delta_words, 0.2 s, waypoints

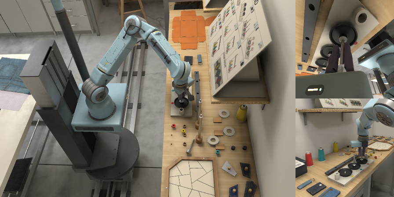R 60 1097 906, 0 100 1, -75 1 -66, 14. Base. Camera 1169, -8 77 64, 100 10 0

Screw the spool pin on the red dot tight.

R left 1 up 1 near 3 ccw 17 B500500500
